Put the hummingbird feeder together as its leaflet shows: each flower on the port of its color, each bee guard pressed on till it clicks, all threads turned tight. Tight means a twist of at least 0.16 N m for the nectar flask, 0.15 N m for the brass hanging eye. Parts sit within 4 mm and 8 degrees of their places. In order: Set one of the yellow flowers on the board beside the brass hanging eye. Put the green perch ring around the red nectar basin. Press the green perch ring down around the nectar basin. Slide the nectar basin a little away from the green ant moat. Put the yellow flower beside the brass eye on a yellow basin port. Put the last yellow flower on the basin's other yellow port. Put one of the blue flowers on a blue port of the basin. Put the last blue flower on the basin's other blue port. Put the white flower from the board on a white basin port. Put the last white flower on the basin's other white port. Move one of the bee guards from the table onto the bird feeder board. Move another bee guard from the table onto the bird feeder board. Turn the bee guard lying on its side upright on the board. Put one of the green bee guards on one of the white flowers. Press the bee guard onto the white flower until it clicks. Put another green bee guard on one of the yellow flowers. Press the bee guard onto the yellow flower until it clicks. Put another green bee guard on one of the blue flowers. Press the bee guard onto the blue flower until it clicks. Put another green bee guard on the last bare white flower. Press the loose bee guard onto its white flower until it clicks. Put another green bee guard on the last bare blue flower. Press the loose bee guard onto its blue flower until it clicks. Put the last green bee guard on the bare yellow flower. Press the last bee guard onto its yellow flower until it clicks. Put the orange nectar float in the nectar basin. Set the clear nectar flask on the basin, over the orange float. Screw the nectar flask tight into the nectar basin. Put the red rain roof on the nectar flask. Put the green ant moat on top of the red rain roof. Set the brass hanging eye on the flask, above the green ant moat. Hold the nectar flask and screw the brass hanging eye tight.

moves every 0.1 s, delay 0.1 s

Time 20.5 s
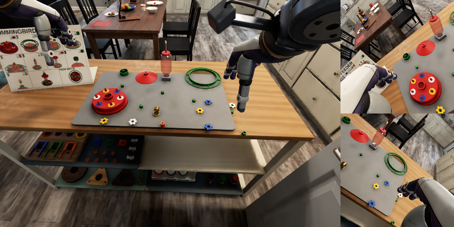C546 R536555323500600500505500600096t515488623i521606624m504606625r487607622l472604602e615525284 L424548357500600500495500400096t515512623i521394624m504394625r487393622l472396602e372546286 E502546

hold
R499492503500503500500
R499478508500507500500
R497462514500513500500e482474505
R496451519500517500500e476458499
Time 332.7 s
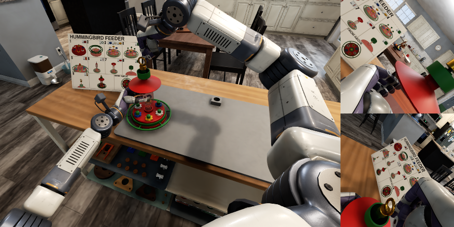C544 R479562386488599511424484562000t521544580i517549625m506544574r490540567l478539560e575552342 L473597385591500542542501409052t515488624i521422625m504421625r487421621l472424609e417604264 E467544

R496499500500450502500i500501500 L499505500t501477496
R494499496500479502500i500499500
R492501491500516501500i500497499
R491501487500542499500
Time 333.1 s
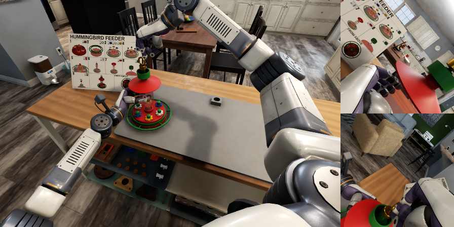C544 R478562386482598502402482510000t521544580i518546624m506544574r490540567l478539560e570554343 L473598385591500542542501409052t517488624i521422626m504421625r488421621l473424609e418604264 E467544

R488501489500550500500i500501500 L500504499499500500500t498477496l500501500
R485501495500552500500
R483500502500556500500i499504501
R485499507501558500500i499504502
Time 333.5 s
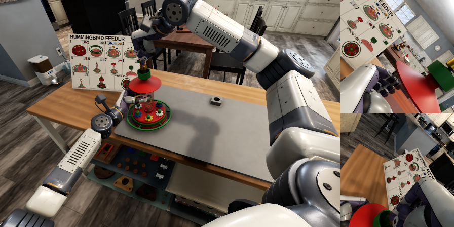C543 R474562382487599510424484563000t521544580i518542622m506544574r490540567l478539560e572551343 L473598386591500542542501409052t516488624i521422626m504421626r488421621l473424609e418604265 E467544

R489499512502560500500i499505502
R494499512502548500500i499504502
R497499508502509500500i499506502
R501500503501469500500i499503501
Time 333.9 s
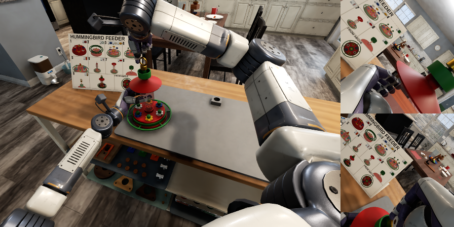C543 R470562386498599516486484598000t521544580i518545624m506544574r490540567l478539560e554547347 L474598386591500541541501409052t516488624i521422626m504421626r488421621l473424609e419604265 E467544

R505500502501446500500i500502501
R504499501500442501500
R501499503500443501500 Lt497478497m500508498
R500499504500445501500
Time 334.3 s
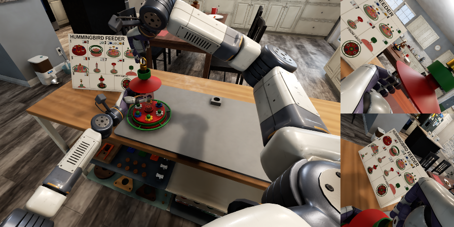C543 R470562386491599513438484577000t521544580i517548625m506544574r490540567l478539560e565551345 L473598386591500542542501409052t516488624i521422626m504421626r488421621l473424609e418604265 E467544

R501499504501447502500
R502499504500449502500
R504499507500480502500
R506500510500520501500i500498499
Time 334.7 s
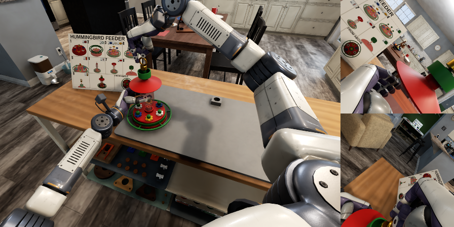C543 R471562386484599503403483517000t521544580i517549625m506544574r490540567l478539560e564555346 L473598386591500542542501409052t516488624i521422626m504421626r488421621l473424609e418604265 E467544

R512500508500548500500
R515499504500556500500i499497499
R514499498501558500500i501493498
R511500493501559500500i500498499
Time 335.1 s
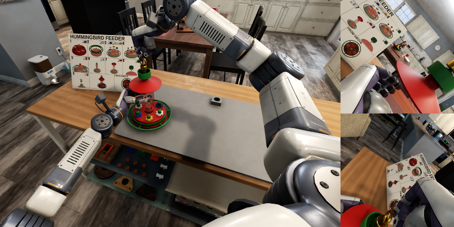C543 R475562389486599509419484556000t521544580i517549625m506544574r490540567l478539560e570554344 L473598386591500541542500409052t516489624i521422626m504422625r488422621l473424609e418604264 E467544

R506500489501560500500i500499500e475483507
R502499487501558500500i500502501e460479509 Le496498500
R500498491501528500500i500502501e478487505
R500499497501487499500e512504497 Lt497477496
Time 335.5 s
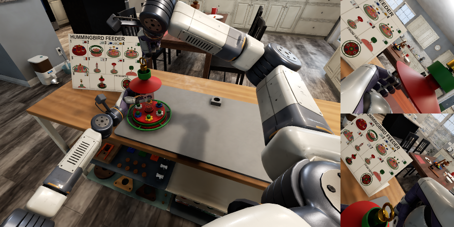C543 R478563386496599516480483597000t521544580i517547624m506544574r490540567l478539560e563548346 L473598386591500541541500409052t516489624i521422626m504422625r488421621l473424609e418604265 E467544

R503500502500454499500
R504501503500443500500
R501500502500442501500i500497499
R499499502500444501500
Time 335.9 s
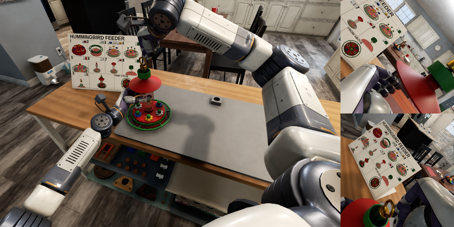C543 R478562386490599513438484577000t521544580i517550625m506544574r490540567l478539560e573552342 L473597386591500542542500409052t516489624i521422626m504422625r488422621l473424609e417603265 E467544

R498499502500445501500i500497499
R497500502500444501500
R495501501500453501500
R495501500500472501500
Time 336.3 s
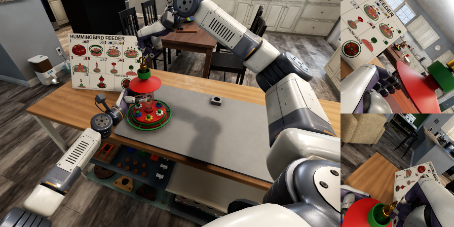C543 R478562386484599504405483525000t521544580i518546624m506544574r490540567l478539560e572554343 L473597386591500542542501409052t516488624i521422626m504422625r488421621l473424609e417603265 E467544

hold
Ri499503501
Ri499504501 Lt496477496l501501500
R498502499500502499500i499504502
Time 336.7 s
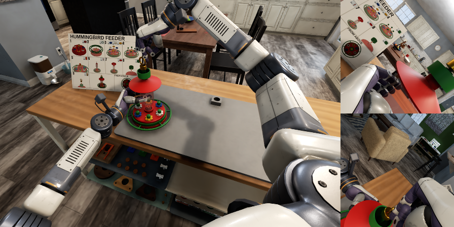C543 R478561386482598500402482501000t521544580i518544623m506544574r490540567l478539560e567555345 L473597386591500542542501409052t516489624i521422626m504422625r488422621l473424609e417603265 E467544

R496502495500516499500
R494502490500534499500i499504502
R491502488500546499500i499506502e522490492
R487502490501550499500e507488498
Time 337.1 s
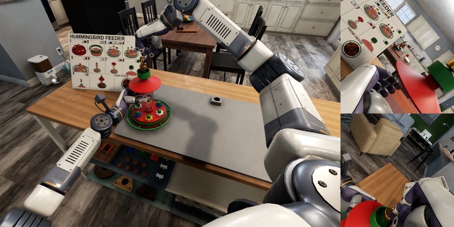C543 R477561385483598503404483520000t521544580i518544623m506544574r490540567l478539560e571555343 L473597386591500542542500409052t516489624i521422626m504422625r488422621l473424609e417603265 E467544

R484502495501553500500i498508503e487491505
R483501502501555500500e469491510
R485501507501558500500i498507502
R490499511501560500500
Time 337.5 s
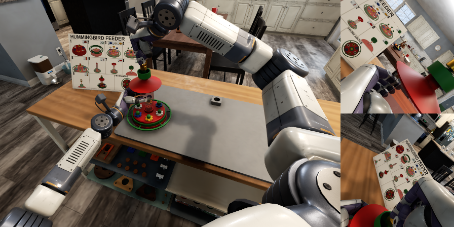C543 R473563383489599512437484576000t521544580i517547624m506544574r490540567l478539560e568552344 L473598386591500542542500409052t516488624i521422626m504422625r488421621l473424609e417603265 E467544

R494499511502547500500i499506502 Lt496477496r501503500l499501500
R498499508502509500500
R501499503501469500500
R504499501500447500500i500498499
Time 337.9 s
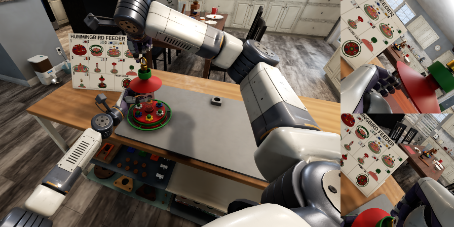C543 R470563386498599517485483597000t521544580i516552626m506544574r490540567l478539560e554548348 L474598386591499541541500409052t516488624i521422626m504422625r488421622l473424609e418603265 E467544

R503499501500442501500i501496499
R500500503501443501500i501495499
R500500503501445501500i501494498
R501499504501446501500i500498499
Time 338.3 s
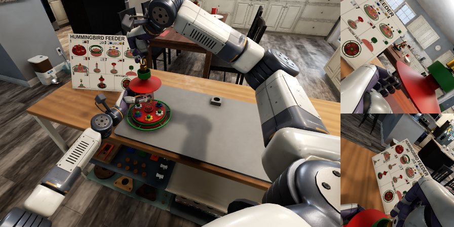C543 R470563386488599510424484564000t521544580i517550625m506544574r490540567l478539560e567553345 L473598386591500542542500409052t516488624i521422626m504422625r488421622l473424609e417603265 E467544

R502499504500449501500i500499500
R504499507500479501500i500499500
R507500509500520501500i500499500
R512501508500548500500i500499500
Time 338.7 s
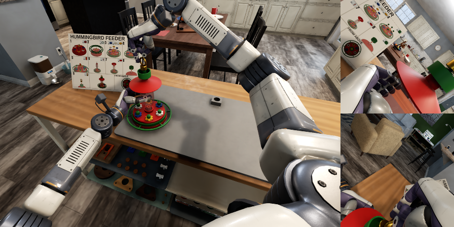C543 R471562387483599502402483511000t521544580i517548625m506544574r490540567l478539560e563556346 L473598386591500542542500409052t516489624i521422626m504422625r488421622l473424609e417603265 E467544

R514500504500556501500
R513501498500558500500
R512500493501558500500e493486502
R508500489501559500500e478480506
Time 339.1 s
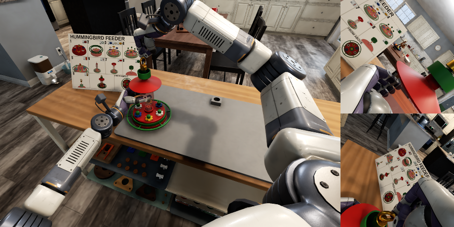C543 R476563389488599511431483570000t521544580i517549625m506544574r490540567l478539560e570554344 L473598386591500542542500409052t516489624i521422626m504422625r488421622l473424609e417603265 E467544

R504500487501558500500e461479509
R500499490501528499500i500498499
R499500496500486499500
R503500502499453499500
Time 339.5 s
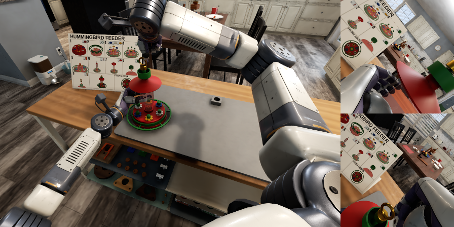C543 R478562385497598518490482598000t521544580i517549625m506544574r490540567l478539560e561547346 L473597386591500542542500409052t516489624i521422626m504422625r488421622l473424609e417603265 E467544

R504501503499442500500
R501500502500441500500
R498500502501444501500
R498500502501445501500
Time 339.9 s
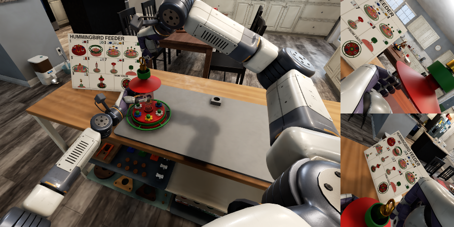C543 R479562386489599511431484570000t521544580i518545624m506544574r490540567l478539560e574552342 L473597386591500542542500409052t516489624i521422626m504422625r488421622l473424609e416603265 E467544

R497500502500445501500
R495500499500462501500
R492500494500498501500
R492501489500532500500
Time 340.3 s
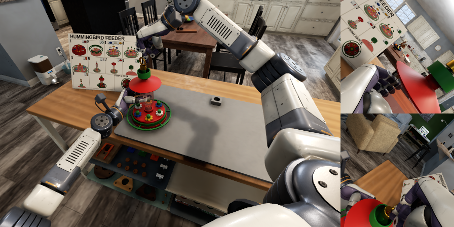C543 R478562386483598502402483512000t521544580i518544623m506544574r490540567l478539560e570555344 L473597386591500542542500409052t516489624i521422626m504422625r488422622l473424609e417603265 E467544

R489501488500549500500
R486501492500552500500i499504502e497485501
R483500498500554500500i499505502e479482507
R484500505501557500500e462481511
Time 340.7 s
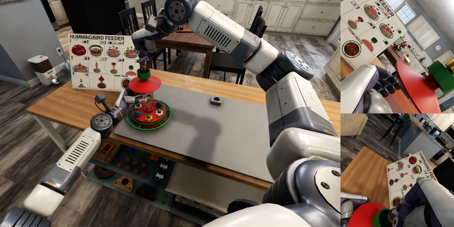C543 R474563382487599510425484565000t521544580i518544623m506544574r490540567l478539560e571551344 L473598386591500542542500409052t516489624i521422626m504422625r488422622l473424609e417603265 E467544

R488500510502560500500i499507502 Lt495477496m501507498r500503500l501501500
R492499512502558500500i499508502
R496499509502525500500i499507502
R499499504501483500500i498509503
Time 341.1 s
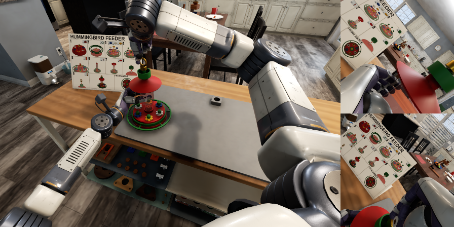C543 R470563386498599516488484598000t521544580i517549625m506544574r490540567l478539560e553546347 L473598386591500542542500409052t515489624i521422626m505422625r488421622l473424609e418603265 E467544

R504500502501453500500i500501501
R504499501501443500500i500497499
R501500502501443501500i501494498
R499500503500445501500i501494498e517508494
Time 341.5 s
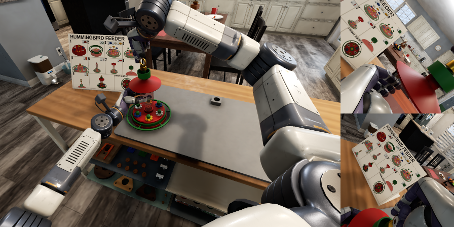C543 R470563386491599514444484581000t521544580i517553626m506544574r490540567l478539560e564550346 L473598386591500542542500409052t515489624i521422626m505422625r488421622l473424609e416603265 E467544

R500500504500447501500i500498500
R502499504500449501500i500499500
R502500504500460502500i500502501
R504500507500496501500i500499500
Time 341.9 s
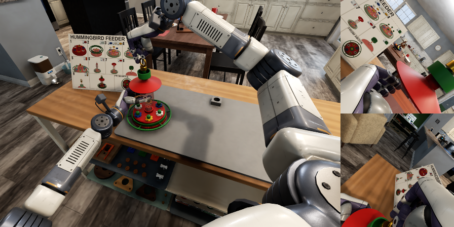C543 R470563387484599504405484525000t521544580i517549625m506544574r490540567l478539560e566553345 L473598386591500542542500409052t515489624i521422626m505422625r488421622l473424609e417603265 E467544

R508500509500531500500
R513500507501551500500i500497499
R514500503501555500500i501496499
R513500497501555500500e505487498
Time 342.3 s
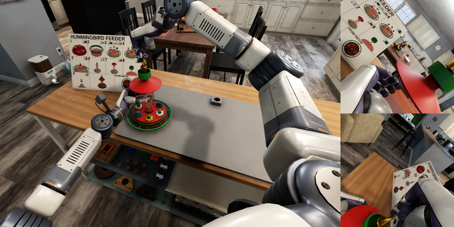C543 R474563390486599509416483551000t521544580i517551626m506544574r490540567l478539560e571552343 L473598386591500542542500409052t515489624i521422626m505422625r488422622l473424609e417603265 E467544

R511500492500557500500i501494498e492484502
R507500488501557500500i501494498
R502499486501558500500i501493498
R499499489501543500500
